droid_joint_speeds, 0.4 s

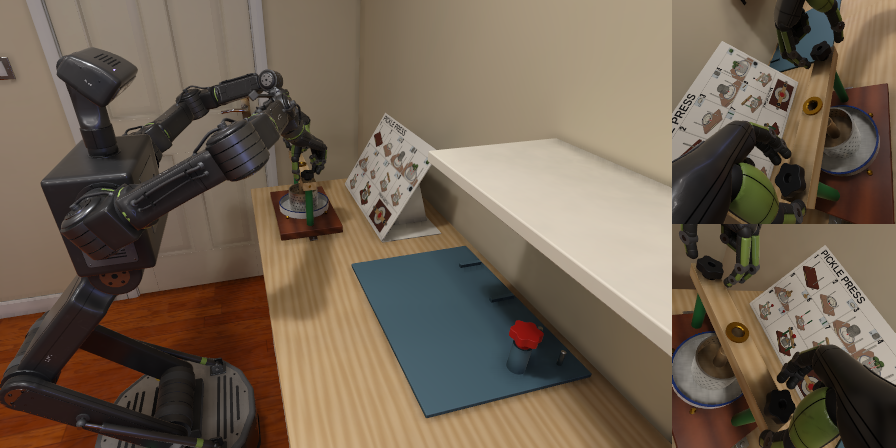R joints 118 12 -100 87 93 -60 46, 502 82 195, -2 0 -100, 83 55 -2, 56, tips 16 8 124, 23 79 125, 6 80 125, -10 40 66, -21 39 59. L joints 115 64 -97 89 115 -72 -25, 502 311 196, -1 1 -100, -65 76 1, 50, tips 15 -15 124, 24 -79 125, 6 -80 125, -10 -40 66, -21 -39 59. Torso joints 352. Base. Camera 330 -971 637, 20 84 -50, 97 -24 -1

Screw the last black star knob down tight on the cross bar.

[0.00, 0.00, 0.00, 0.00, 0.00, 0.00, 0.00, 0.48, -0.002, 0.018, 0.000, 0.000, 0.000, 0.000, 0.000, -0.003, 0.001, 0.003, 0.000, -0.001, -0.001, 0.000, 0.002, 0.00, 0.00, 0.00, 0.00, 0.01, -0.01, -0.02, 0.48, 0.000, 0.007, 0.000, 0.000, -0.003, 0.000, 0.000, -0.003, -0.001, 0.000, 0.000, 0.000, 0.000, 0.000, 0.000, 0.000, -0.001, -0.001, -0.001]
